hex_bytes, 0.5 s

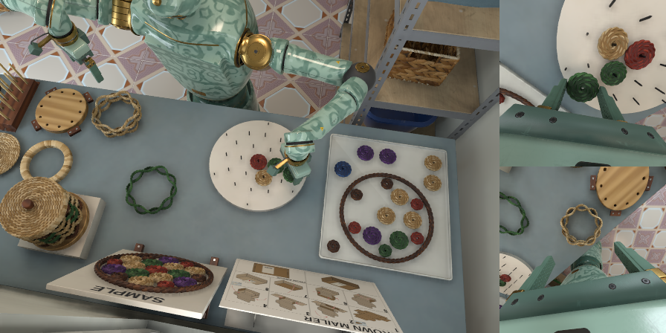R -497 860 701, 0 100 -1, -75 0 66, 110. L 121 1056 439, 0 100 0, -38 1 93, 57. Base. Camera 1140, -1 92 40, 100 1 0

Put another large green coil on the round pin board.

800800800800800800000CC0AC88298147FDA758E7800800800
